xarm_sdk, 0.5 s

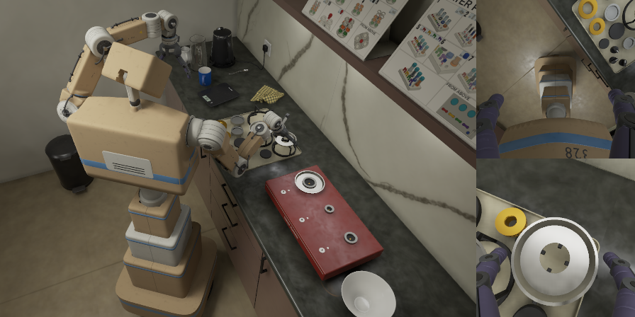R 474 -537 87, 50 -29 -82, -50 -87 0, 122, tips 0 -69 146, 0 69 147. L 347 -14 455, 0 0 -100, 0 -100 0, 126, tips 0 75 146, 0 -74 147. Base. Camera -925 -585 1333, 68 14 -72, 23 -97 3
right.set_servo_cartesian([474.4, -537.3, 86.8, 180.0, -34.9, -30.0])
right.set_gripper_position(820)
right.move_thumb(0.0, -69.5, 146.3)
right.move_index(0.0, 68.7, 147.1)
left.set_servo_cartesian([346.7, -13.6, 455.0, -179.9, 0.1, 0.0])
left.set_gripper_position(850)
left.move_thumb(0.0, 74.6, 146.0)
left.move_index(0.0, -74.1, 146.5)
base.move(0.0, 0.0, 0.0)

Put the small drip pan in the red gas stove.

right.set_servo_cartesian([474.2, -536.8, 80.8, 180.0, -35.0, -29.9])
right.set_gripper_position(736)
right.move_thumb(0.0, -62.7, 146.4)
right.move_index(0.0, 62.3, 147.2)
left.set_servo_cartesian([346.8, -13.5, 454.9, -179.9, 0.1, 0.0])
